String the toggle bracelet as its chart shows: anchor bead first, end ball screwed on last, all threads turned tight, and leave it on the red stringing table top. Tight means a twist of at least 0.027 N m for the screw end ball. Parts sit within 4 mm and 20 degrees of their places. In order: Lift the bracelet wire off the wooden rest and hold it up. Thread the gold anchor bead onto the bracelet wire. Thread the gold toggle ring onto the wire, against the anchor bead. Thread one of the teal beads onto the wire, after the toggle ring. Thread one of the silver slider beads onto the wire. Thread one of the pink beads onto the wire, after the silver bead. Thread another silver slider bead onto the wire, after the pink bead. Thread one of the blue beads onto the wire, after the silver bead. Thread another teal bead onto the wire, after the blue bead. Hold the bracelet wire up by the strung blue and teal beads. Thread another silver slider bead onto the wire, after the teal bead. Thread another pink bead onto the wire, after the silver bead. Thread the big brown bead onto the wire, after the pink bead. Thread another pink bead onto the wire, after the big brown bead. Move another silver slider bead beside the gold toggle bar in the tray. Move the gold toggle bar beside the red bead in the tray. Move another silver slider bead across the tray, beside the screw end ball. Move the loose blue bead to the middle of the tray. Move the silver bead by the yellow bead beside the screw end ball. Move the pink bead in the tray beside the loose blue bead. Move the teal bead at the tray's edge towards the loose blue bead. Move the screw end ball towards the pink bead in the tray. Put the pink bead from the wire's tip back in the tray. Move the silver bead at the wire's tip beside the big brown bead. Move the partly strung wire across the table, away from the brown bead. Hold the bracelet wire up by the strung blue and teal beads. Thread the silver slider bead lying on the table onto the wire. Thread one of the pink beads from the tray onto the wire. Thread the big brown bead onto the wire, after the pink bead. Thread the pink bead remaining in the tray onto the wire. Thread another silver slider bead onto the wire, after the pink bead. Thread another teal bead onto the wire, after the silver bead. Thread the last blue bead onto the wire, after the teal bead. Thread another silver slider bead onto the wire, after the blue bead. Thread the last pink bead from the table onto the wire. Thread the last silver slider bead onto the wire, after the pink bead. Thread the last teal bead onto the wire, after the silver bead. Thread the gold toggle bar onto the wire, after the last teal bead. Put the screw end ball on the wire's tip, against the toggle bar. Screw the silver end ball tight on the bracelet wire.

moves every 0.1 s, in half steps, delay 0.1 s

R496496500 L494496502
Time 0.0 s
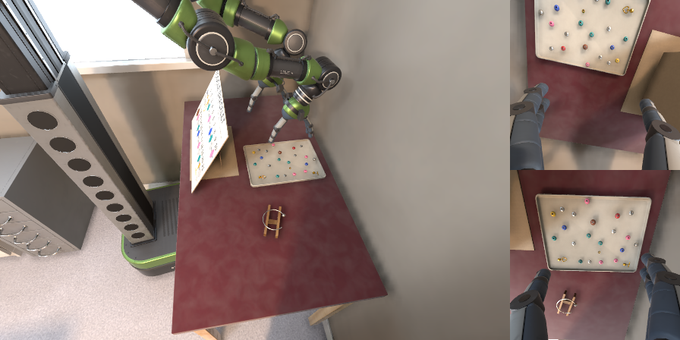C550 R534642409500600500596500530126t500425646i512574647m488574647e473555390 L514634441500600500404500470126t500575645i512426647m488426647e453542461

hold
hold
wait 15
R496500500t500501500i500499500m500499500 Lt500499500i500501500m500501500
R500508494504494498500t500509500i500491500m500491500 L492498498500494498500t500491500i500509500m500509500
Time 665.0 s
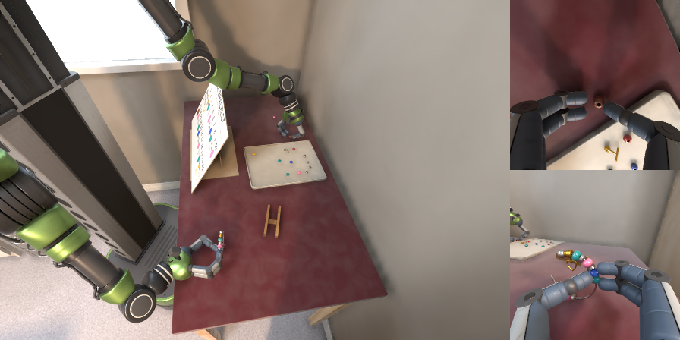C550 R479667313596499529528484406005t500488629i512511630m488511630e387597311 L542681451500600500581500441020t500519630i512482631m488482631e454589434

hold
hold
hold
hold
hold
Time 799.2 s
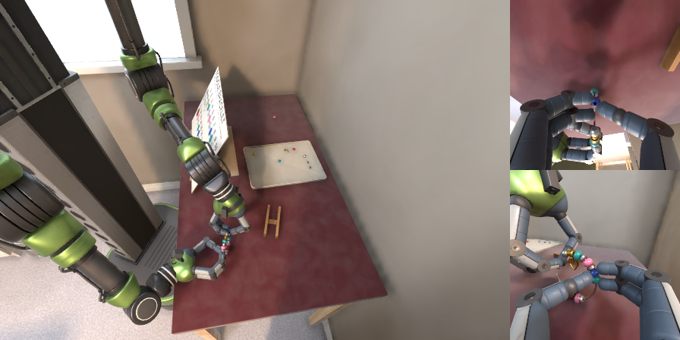C550 R481668312596496529528481406005t500489628i512511630m488511630e393596307 L483671329497595470596495474003t500511629i512489631m488494629e418598417

hold
hold
L497504500
L496508501
L494512499
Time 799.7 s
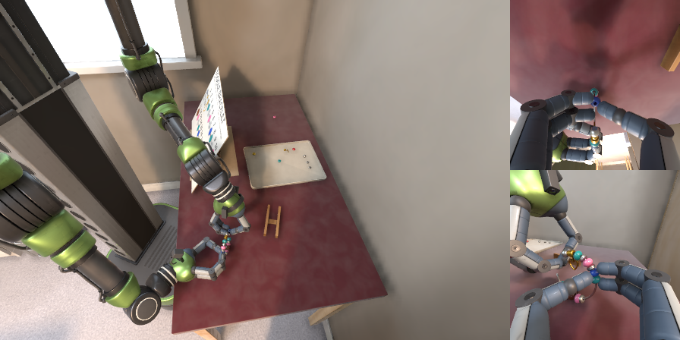C550 R481668312596496529528481406005t500489628i512511630m488511630e393596307 L483671329497595470596495474003t500511629i512490631m488494629e418598417

L496510498
L497508497
L499508498
L499508498
hold
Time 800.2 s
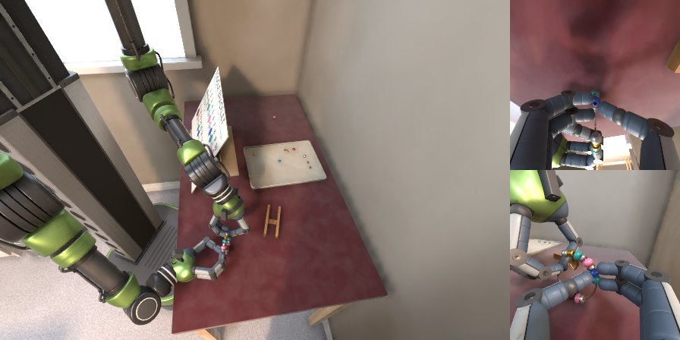C550 R481668312596496529528481406005t500489628i512511630m488511630e393596307 L483673328497595470596495474003t500511629i512490631m488494629e419598417

hold
L498500501
hold
hold
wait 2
L497502500
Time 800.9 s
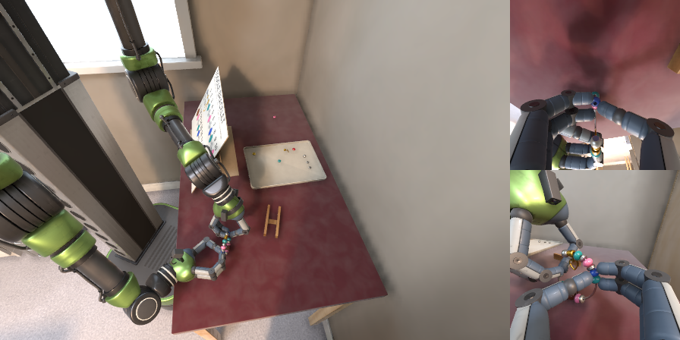C550 R481668312596496529528481406005t500489628i512511630m488511630e393596307 L483674328497595470596495474003t500511629i512490631m488494629e419598417

L497504500
L497508497
L497508497
L499506498
hold
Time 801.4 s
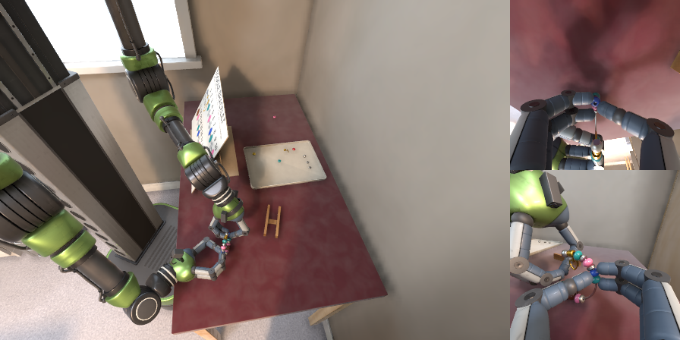C550 R481668312596496529528481406005t500489628i512511630m488511630e393596307 L483675327497595470596495474003t500511629i512490631m488494629e419598416

hold
hold
L498500501
hold
hold
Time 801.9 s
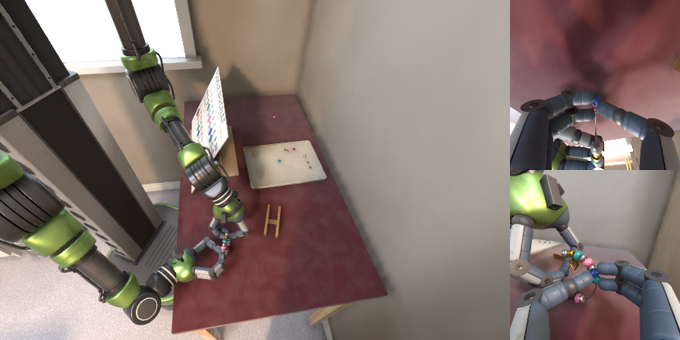C550 R481668312596496529528481406005t500489628i512511630m488511630e393596307 L483676327497595470596495474003t500511629i512490631m488494629e419598416

hold
hold
hold
hold
Li500503498
Lt500499500i500501500
